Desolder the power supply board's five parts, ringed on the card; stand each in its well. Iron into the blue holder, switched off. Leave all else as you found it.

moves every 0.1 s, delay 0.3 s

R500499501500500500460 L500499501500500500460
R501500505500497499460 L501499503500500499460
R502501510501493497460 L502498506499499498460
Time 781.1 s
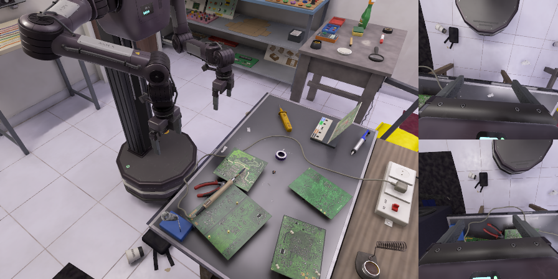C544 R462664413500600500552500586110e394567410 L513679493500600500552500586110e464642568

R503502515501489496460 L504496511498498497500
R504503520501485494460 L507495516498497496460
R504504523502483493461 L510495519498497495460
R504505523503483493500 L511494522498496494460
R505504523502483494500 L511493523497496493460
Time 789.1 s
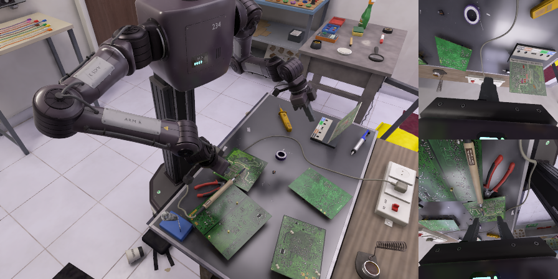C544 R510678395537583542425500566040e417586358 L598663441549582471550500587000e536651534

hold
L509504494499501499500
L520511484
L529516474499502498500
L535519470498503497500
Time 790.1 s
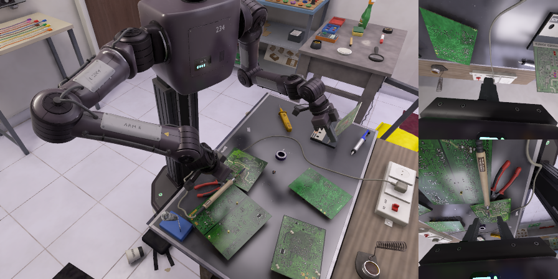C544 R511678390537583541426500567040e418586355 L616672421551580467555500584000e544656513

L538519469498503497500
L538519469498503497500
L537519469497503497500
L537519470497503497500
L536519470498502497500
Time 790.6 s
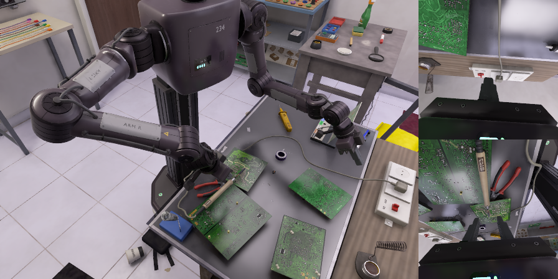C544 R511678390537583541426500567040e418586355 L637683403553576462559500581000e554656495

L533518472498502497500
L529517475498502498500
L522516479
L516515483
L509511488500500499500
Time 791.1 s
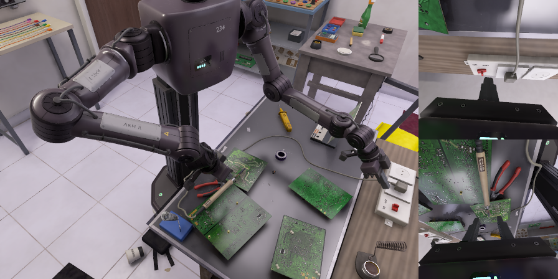C544 R511678390537583541426500567040e418586355 L658695385554572456563500578000e568648477

L502505491
L497503493
L496503493
hold
L499503499
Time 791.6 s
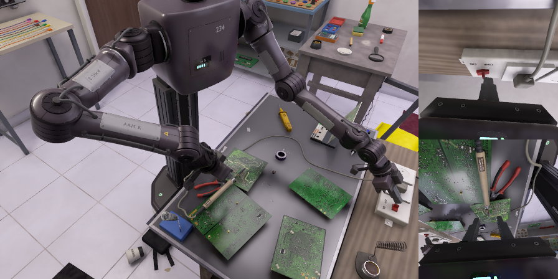C544 R511677390538583541426500567040e418586355 L666701377555571455563500577000e575638464

hold
hold
L498503499
L497503498
hold
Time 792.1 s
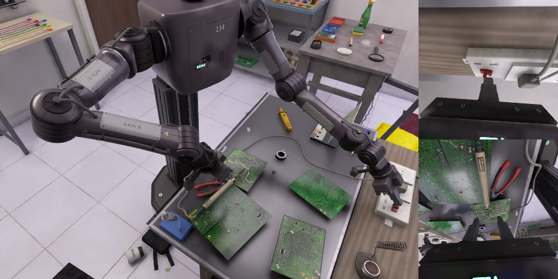C544 R511678390537583541426500567040e418586355 L665701375555571455563500578000e575638463

L497503498
hold
hold
L494494504
L491485509500501501536
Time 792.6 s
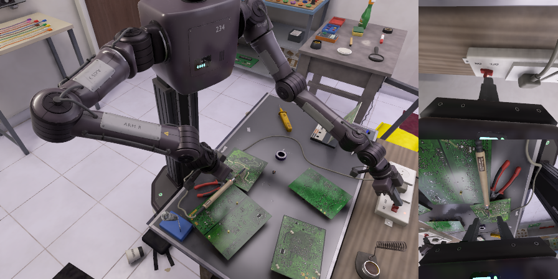C544 R511678390537583541426500567040e418586355 L665701374555571456563500578000e574637462

L493481516501503500500
L494482520503507500500
L497486523506511501500
L500490524509514502500
L501492525510515502500
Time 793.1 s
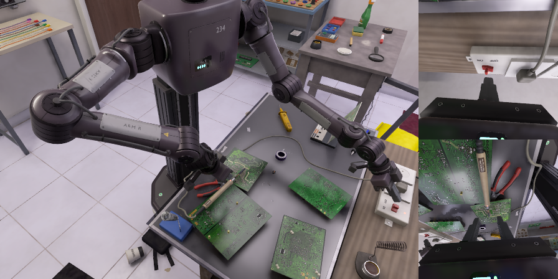C544 R511678390537583541426500568040e418586355 L662696377554571455565499576000e572643469

L500492525509515502500
L499492526509516502500
L499492526510516502500
L500491526510516501500
L500491526509516502500
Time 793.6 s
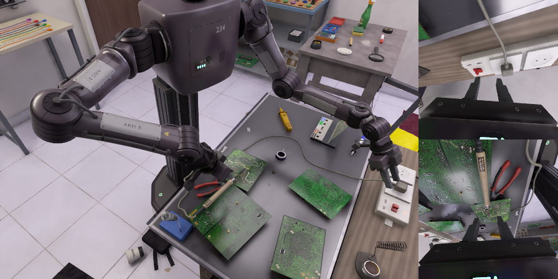C544 R511678390537583541426500567040e418586355 L661690390540579455582491557036e575644478

L500491527509515502500
L500492526510515502500
L500491526510516502500
L499491526510516502500
L500491527510515502500
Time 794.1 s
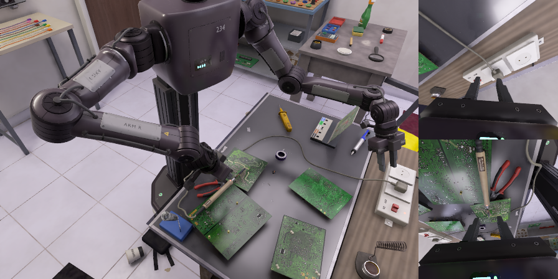C544 R511678390537583541426500567040e418586355 L661686406524589461596485524036e582639480

L500490527509515502500
L500490527509515502500
L499491527510515502500e513482495
L500490527510516502500e510484492
L500490526510516501500e504489488
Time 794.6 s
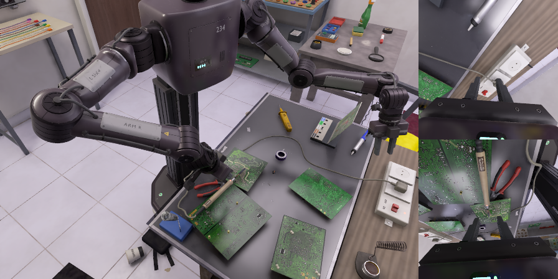C544 R511678390537583541426500567040e418586355 L662682419512595472599486496036e589632479

L499490526510515501500e499494485
L498491527510515502500e497496485
L499491527510515502500e498496489
L499490527510515502500e497499492
L499490526510514501500e492508495
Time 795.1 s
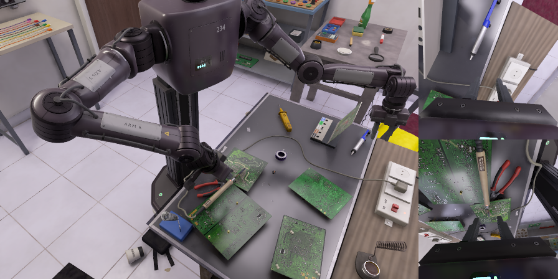C544 R511678390537583541426500567040e418586355 L662677434504599488593492465036e592625474

L499492523509513501500e488516501
L498498517507509502500e494512506
L498504509504505502500e501504508
L499508505503503502500e503500509
L498510502502501502500e504499508
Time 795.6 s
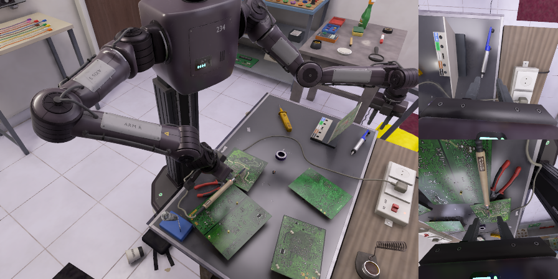C544 R511678390537583541426500567040e418586355 L663673448499600505580504440036e588628470

L498506501e503499505
Le502499502
hold
hold
hold
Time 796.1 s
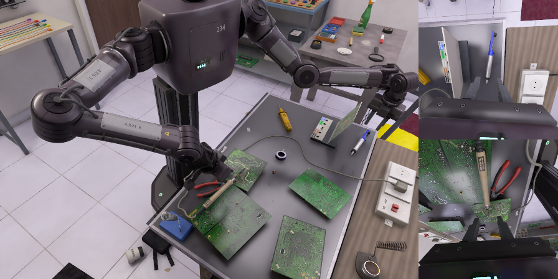C544 R511678390537583541426500567040e418586355 L663677450495599511576510436036e588630473

hold
L498498500
L498498499
hold
hold
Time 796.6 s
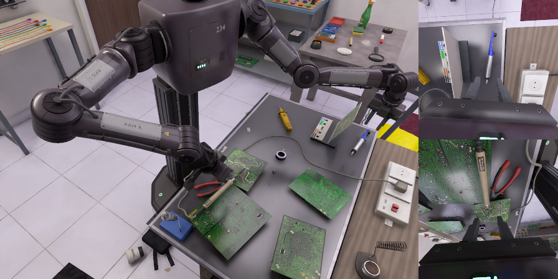C544 R511678390537583541426500567040e418586355 L663676450496599510576510436036e588630473

hold
L499509502500500500492
L499521503500501500500
L498532504500502500500
L499538505500502500500
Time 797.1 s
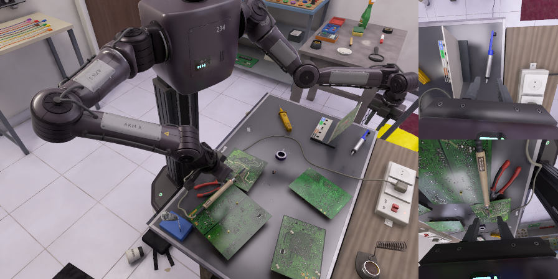C544 R511678390537583541426500567040e418586355 L663676450496599510576510436036e588630473

L499538505500502500500
L498533504
L498527503499501499500
L498522503
L498517502
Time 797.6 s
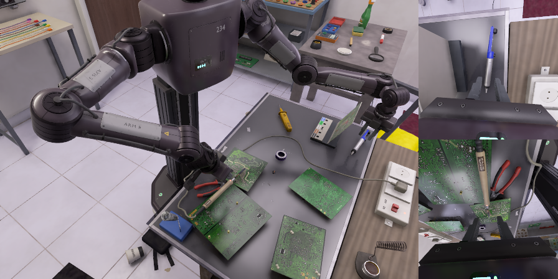C544 R511678390537583541426500567040e418586355 L663694452495599511574511434028e590631482

L498512502
L498508502
L498506501
L499503501
hold
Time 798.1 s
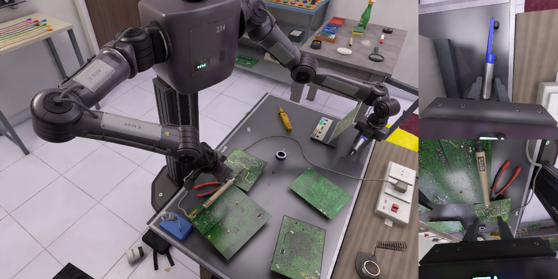C544 R511678390537583541426500567040e418586355 L662707453496599511574510433028e591631485

hold
L498499500500500500472
hold
hold
hold
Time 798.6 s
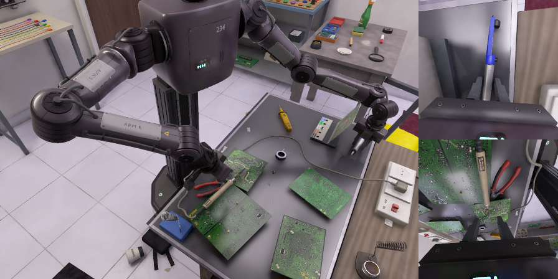C544 R511678390537583541426500567040e418586355 L662709453496599511574510433028e591631485

hold
hold
hold
hold
L499490500
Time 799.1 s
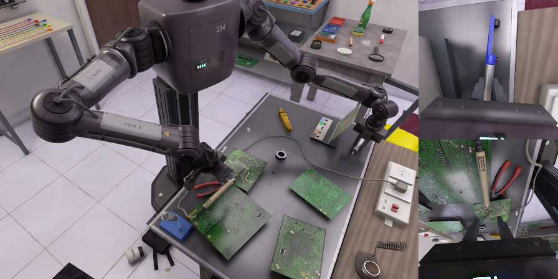C544 R511678390537583541426500567040e418586355 L662709453496599511574510433018e591631485

L499481499
L500471497
L500463496
L501455495499500499500
L501450493497500497500e494502482
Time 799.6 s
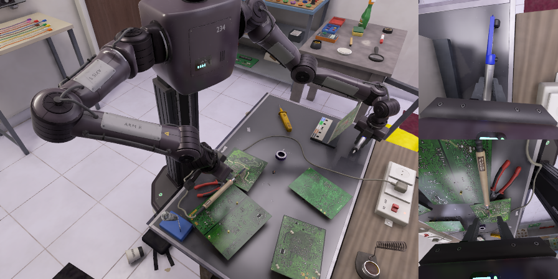C544 R511678390537583541426500567040e418586355 L662705453496599511574510433018e590631485

L502447493496500493500
L502449493495501491500e485508477
L498457492494503490500e481512480
L492469490495505489500e478514485
L486482488497508487500e474518493
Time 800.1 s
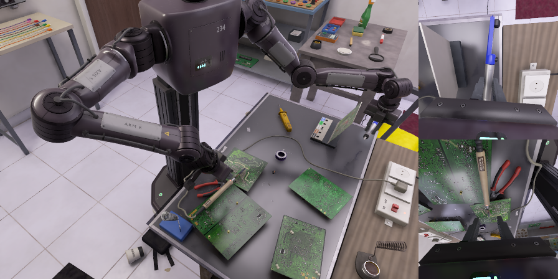C544 R511678390537583541426500567040e418586355 L664681450502600506574503433018e587633476

L481492487498510486500e471523502
L478497486498511487500e470525511
L478498486498512487500
L479498486497512486500
L479498486497512486500
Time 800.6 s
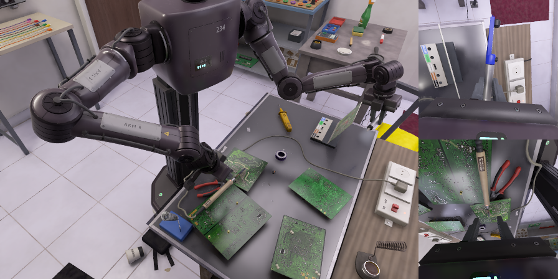C544 R511678390537583541426500567040e418586355 L659666444525597497564481425018e573642470

L479498486498512487500
L479498487498511487500
L479498486498511486500
L478498486498512486500
L477498485498513487500
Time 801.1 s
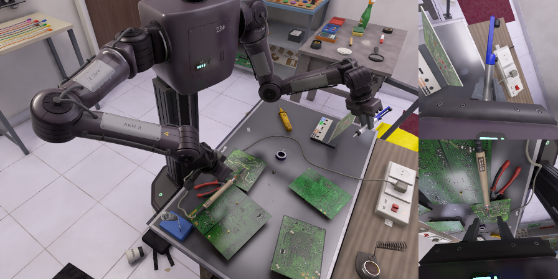C544 R511678390537583541426500567040e418586355 L647665435548587485538465414018e561653485

L477498484497513487500
L477498484497512486500
L477497484498512486500e541438531
L478497486498512487500e534446512
L481497488497510488500
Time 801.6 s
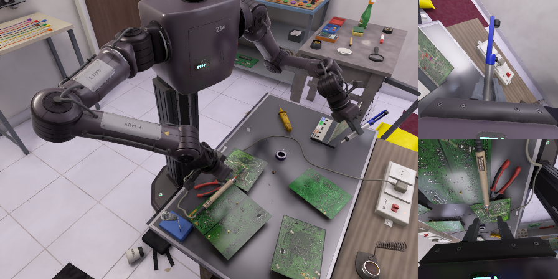C544 R511678390537583541426500567040e418586355 L635664426564571470507456411018e575639525

L483497490498509488500
L482496490498510487500
L481496489498510487500
L478497488498510486500
L476497486498511485500
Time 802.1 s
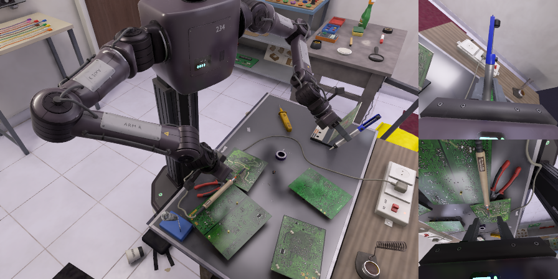C544 R511678390537583541426500567040e418586355 L622664418570554453478454414018e591614531

L476496486498511485500
L475496486498511486500
L474497486498511486500
L474497485497512486500
L474497485498512486500
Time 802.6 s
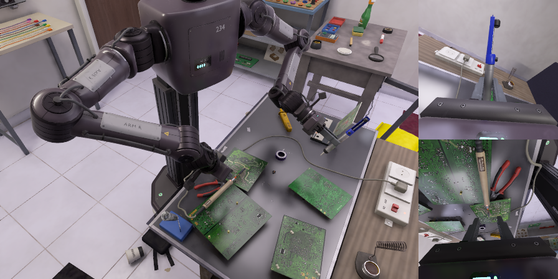C544 R511678390537583541426500567040e418586355 L610662410570534437449461423018e590623524

L473498486498512486500
L473498486498512486500
L473497486498512487500
L474497486498512487500
L475498487498511487500
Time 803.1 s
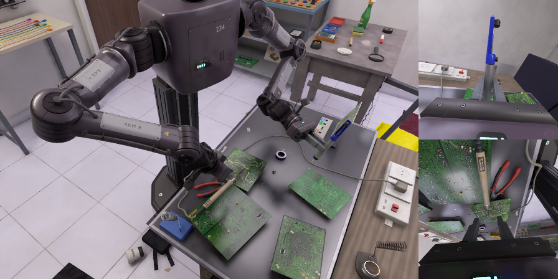C544 R511678390537583541426500567040e418586355 L596661402560513421425476439018e587630519

L478498490498509489500e502502490
L483498492499507492500e504500491
L489499495499505494500
L494499498499503497500
L497499500
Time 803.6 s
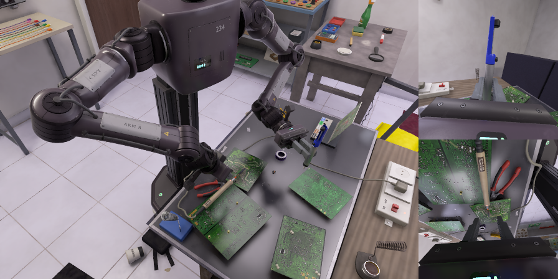C544 R511678390537583541426500567040e418586355 L582660394544498410410495456018e586633515

hold
hold
hold
hold
hold
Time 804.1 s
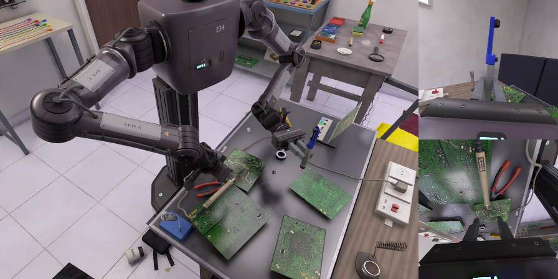C544 R511678390537583541426500567040e418586355 L579660392539495408408500461018e586633514

L501500501
hold
hold
R504510505500500500494
R509522510
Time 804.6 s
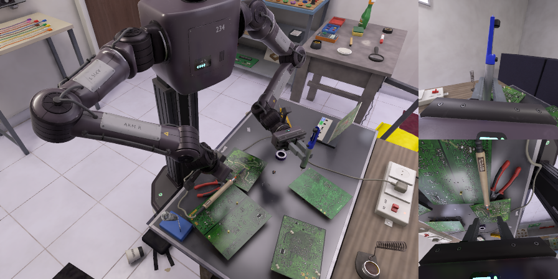C544 R511678390537583541426500567040e418586355 L579660392539495408408500461018e586633514

R512529512
R513530512
R509525510500500499500
R504518506
R501515502
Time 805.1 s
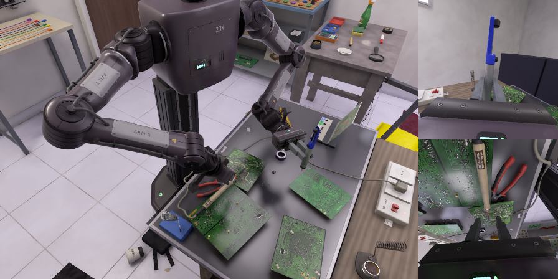C544 R515686394537583541426500567034e425590353 L579660392539495408408500461018e586633514

R500514501
R500512501e507503499
R499509500
R500505501
hold
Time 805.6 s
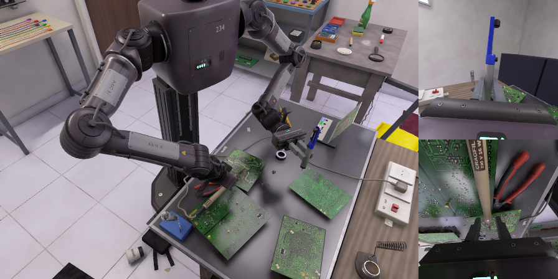C544 R517697396538583542426500567034e431597353 L579660392539495408408500461018e586633514

hold
R499499500500500500466
hold
R499500501
R499500501
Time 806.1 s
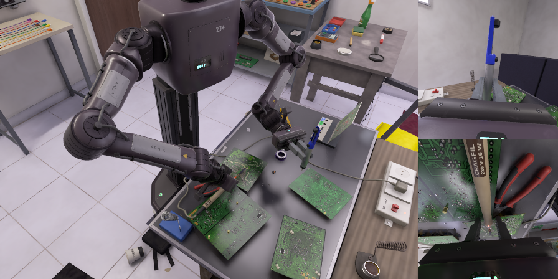C544 R518700396538583541426500567034e432597353 L579660392539495408408500461018e586633514

hold
hold
hold
hold
hold
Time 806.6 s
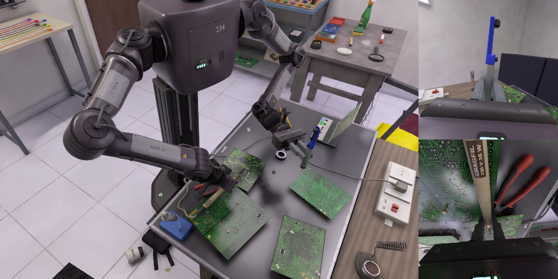C544 R517700396538583542426500567017e432597353 L579660393539495408408500461018e586633514

hold
R500500500
R500500499
hold
hold
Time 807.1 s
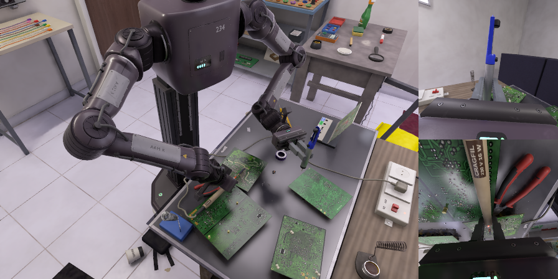C544 R517700396538583542426500567017e432597353 L579660393539495408408500461018e586633514

hold
R500492501
R499484501
R499478501
R500474501
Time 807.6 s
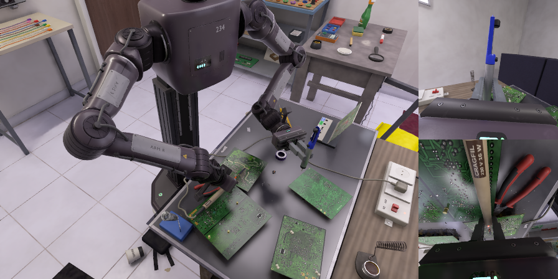C544 R517700396538583542426500567017e432597353 L579660393539495408408500461018e586633514

R500473501
R500475501
R500481501
R499488500
R500494500
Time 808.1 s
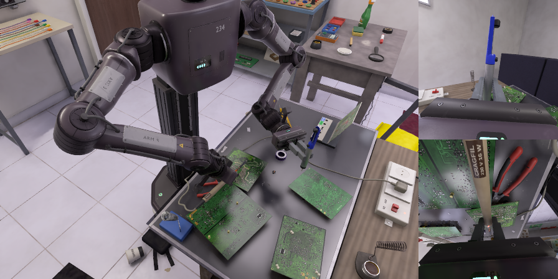C544 R517688396538583541426500567017e428592353 L579660392539495408408500461018e586633514

R500498501
hold
hold
hold
R500499500
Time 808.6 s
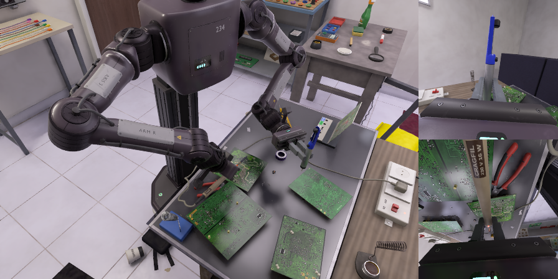C544 R517683396538583542426500567017e426590353 L579660392539495408408500461018e586633514

R501499498 B498500500
R502499497 B497500500
R502499498 L499499502 B496500500
R503499497e507496498 B494500499
R504500495 B493500499
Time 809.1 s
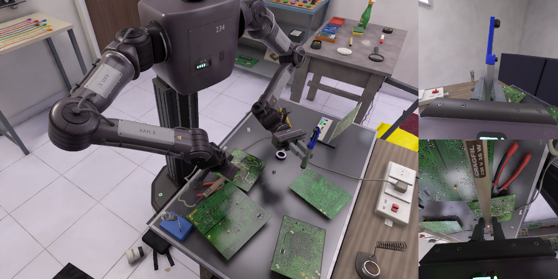C544 R518683396538583542426500567017e426590353 L579660393539495408408500461018e586633514

R504499495 B493500500
R504499494 B492500500
R506500493 B490500500
R506500493 B489500500
R506499493 B489500500
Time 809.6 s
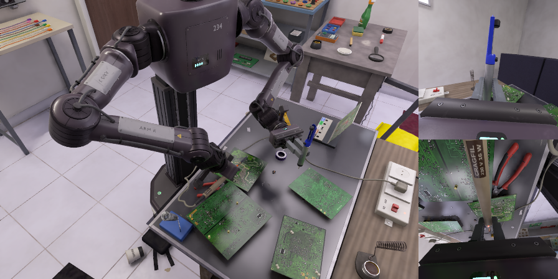C544 R518683396538583542426500567017e426589355 L577660395539495408408500461018e584633517

R507498491 B488500500
R508499490 B487499500
R508500490 B487499499
R508499490 B486500499
R508499489 B485500500
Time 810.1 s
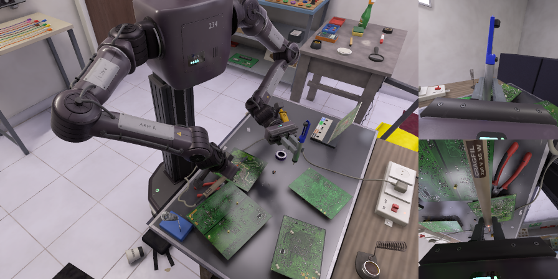C544 R518683396538583542426500567017e425589359 L573660400539495408408500461018e580633521

R509499489 B485500500
R510499489499499500500 B484500500
R510499488 B484500500
R509499488 B484500500
R509500488 B484500499
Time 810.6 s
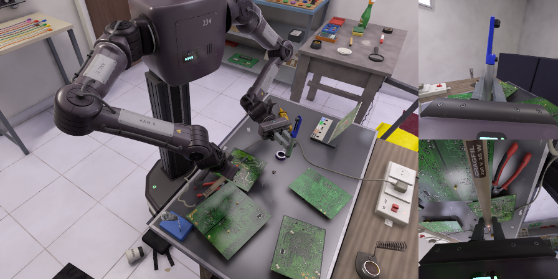C544 R518683396538583542426500567017e424589365 L568660406539495408408500461018e575633527

R510500487 B483500499
R510499487e514498499 B483500500
R509499488e514497499 B483500500
R510499488 B484500500
R510499488 B484500499
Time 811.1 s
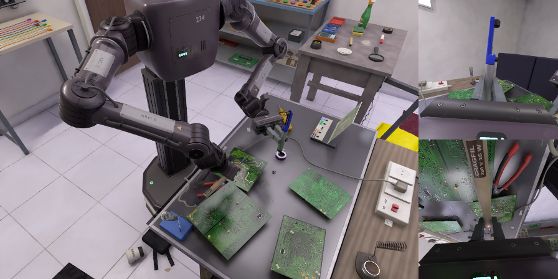C544 R518683396538583542426500567017e424589372 L562660413538495408408500461018e570633535

R510499488 B484499499
R509499488 B484499500
R508498489 B484500500
R509499489 B485500500
R509499490 B486500500
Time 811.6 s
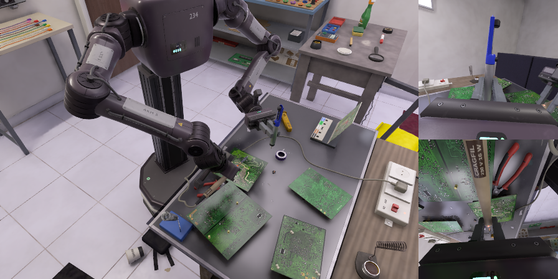C544 R518683396538583541426500567017e425589379 L556660420538495408408500462018e564633542

R508499490 B486500500
R507500490 B487500499
R507499491 B488500499
R507499492 B488500500
R506499493 B489500500
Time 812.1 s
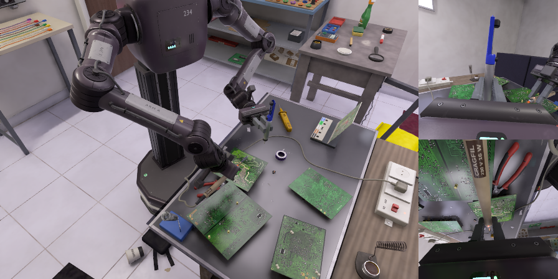C544 R518683396538583541426500567017e426589386 L551660427538495408408500462018e559633548

R505499493 B490500500
R504500493 B491500500
R504500495 B492500500
R504499495 B493500500
R503499496 B494500500
